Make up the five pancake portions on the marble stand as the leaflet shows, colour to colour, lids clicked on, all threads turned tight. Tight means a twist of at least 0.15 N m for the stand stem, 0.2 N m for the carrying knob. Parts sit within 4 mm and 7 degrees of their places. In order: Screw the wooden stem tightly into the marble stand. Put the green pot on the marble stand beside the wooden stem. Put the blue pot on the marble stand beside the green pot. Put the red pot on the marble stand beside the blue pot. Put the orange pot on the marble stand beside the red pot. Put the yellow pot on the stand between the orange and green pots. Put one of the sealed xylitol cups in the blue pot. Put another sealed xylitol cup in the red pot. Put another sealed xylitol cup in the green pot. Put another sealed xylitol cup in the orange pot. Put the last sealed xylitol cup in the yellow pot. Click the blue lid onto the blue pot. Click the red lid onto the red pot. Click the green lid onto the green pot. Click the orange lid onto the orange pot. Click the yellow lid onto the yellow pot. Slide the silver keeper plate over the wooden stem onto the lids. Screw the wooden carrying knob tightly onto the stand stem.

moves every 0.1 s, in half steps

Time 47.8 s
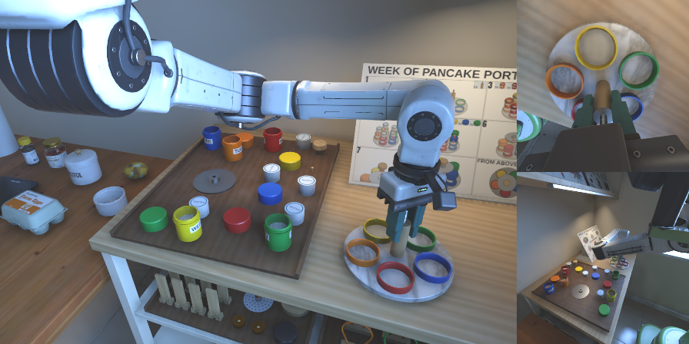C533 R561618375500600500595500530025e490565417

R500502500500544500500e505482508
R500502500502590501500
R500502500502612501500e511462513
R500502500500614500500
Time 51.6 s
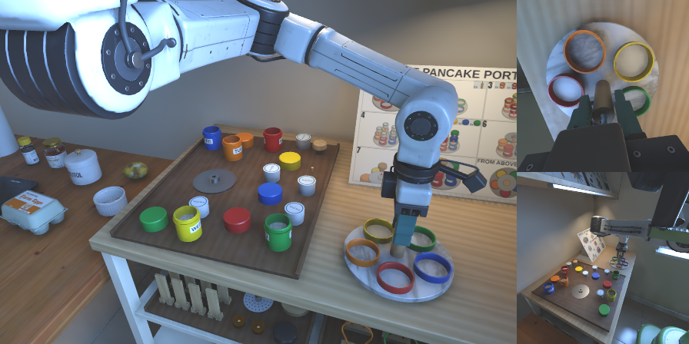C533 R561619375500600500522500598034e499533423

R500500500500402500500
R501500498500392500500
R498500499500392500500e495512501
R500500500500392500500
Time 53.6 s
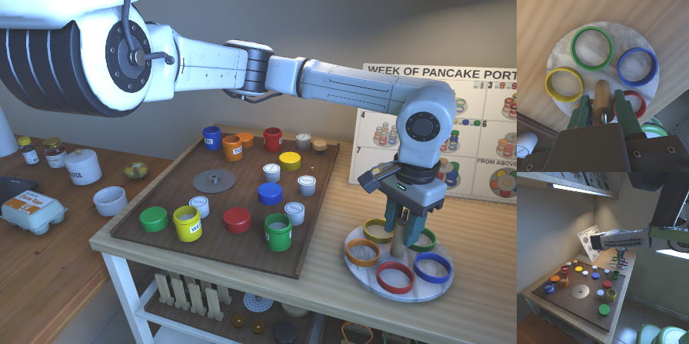C533 R561619375500600500558500419034e493552421

R500500500500390500500e494530491
R500500500500390500500
R500498500500392500500e494528491
R500498500500392500500
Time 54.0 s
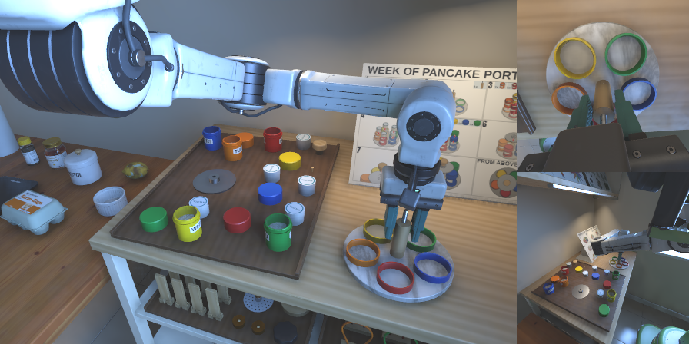C533 R561619375500600500597500476034e491558419

R500500500500392500500
R501500498500390500500e493534484
R501500498500390500500
R500500500502392501500e496532484
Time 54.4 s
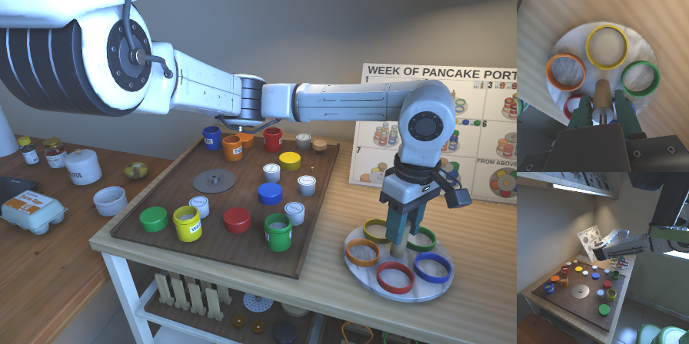C533 R561619375500600500579500561034e490566416

R498500499502416501500
R500498500501458498500
R500500500501488498500
hold
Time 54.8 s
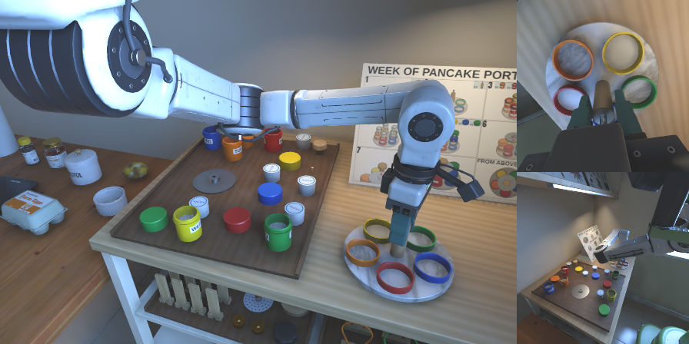C533 R561619375500600500558500581034e489570414

hold
R500498500500500500466
hold
hold
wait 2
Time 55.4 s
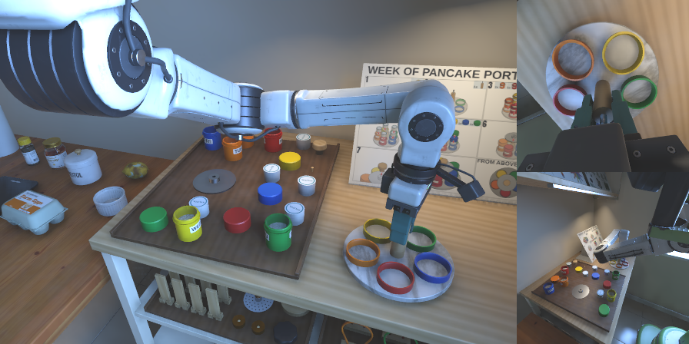C533 R561619375500600500558500581026e489570414

hold
R500500500500524500500
R500500500500568500500e506474513
R500500500500598500500
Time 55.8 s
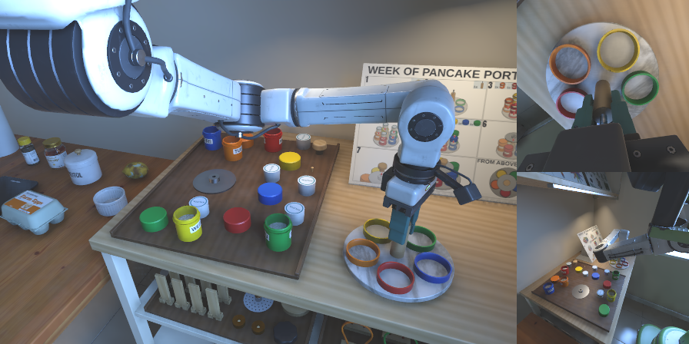C533 R561619375500600500575500566025e489568415

R500500500500608500500e509462517
R500500500500608500500
R500500500500608500500e510462515
R500500500500610500500
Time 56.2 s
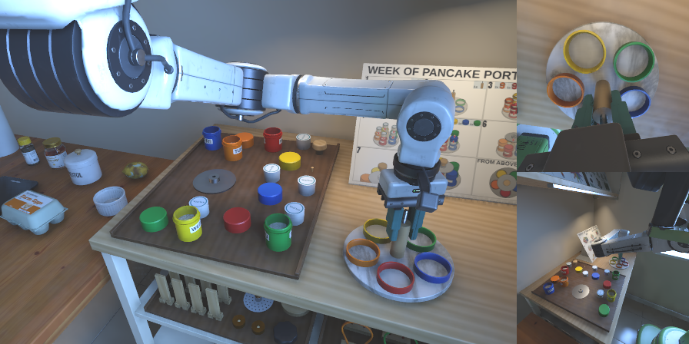C533 R561619375500600500600500494025e491560419

R500500500502610501500e510464511
R500500500502608501500
R500500500500608500500e509468508
R500500500500610500500
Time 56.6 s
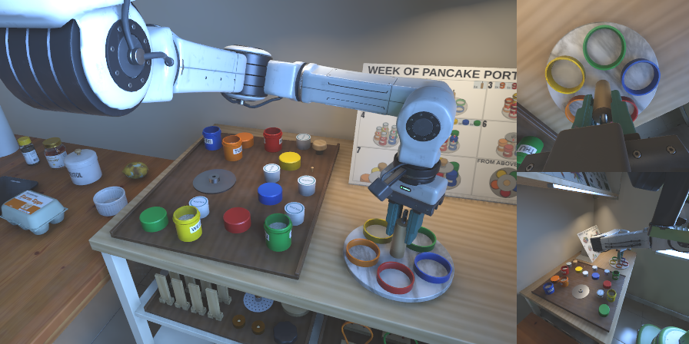C533 R561619375500600500565500424025e493553421

R500500500502610501500e510470506
R500500500500610500500
R500500500500608500500e509472505
R500500500500608500500
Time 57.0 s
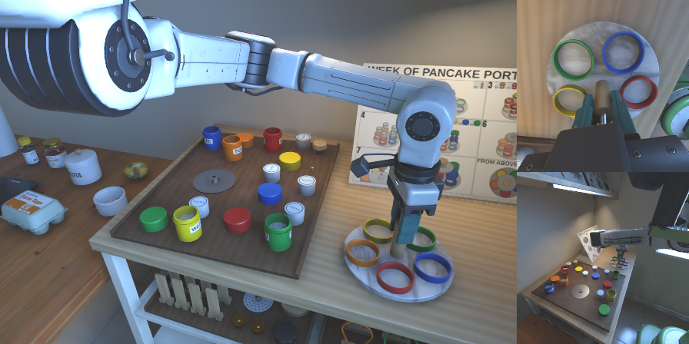C533 R561619375500600500490500400025e494547422

R500500500500610500500e510474503
R500500500500610500500
R500500500500610500500e508476502
R500500500500608500500
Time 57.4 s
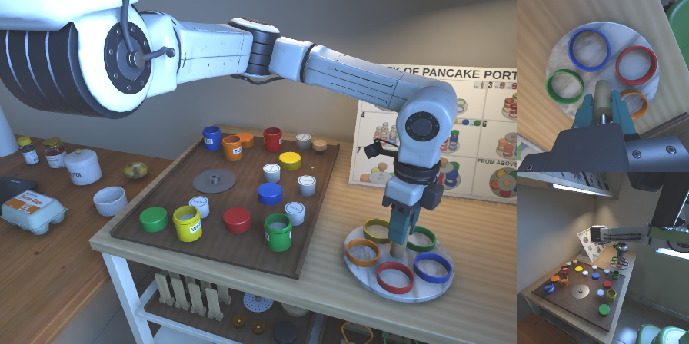C533 R561619375500600500428500430025e496542423

R500500500500608500500
R500500500500610500500e506480501
R500500500500610500500
R500500500500610500500e507480500
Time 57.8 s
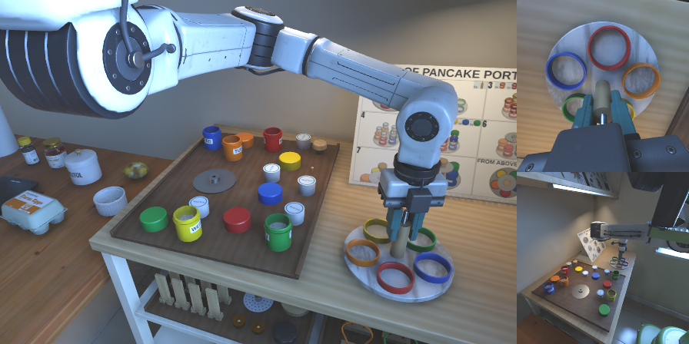C533 R561619375500600500401500513025e497538423

R500500500500608500500
R500500500500608500500e508484498
R500500500500610500500
R500500500500610500500e508484498
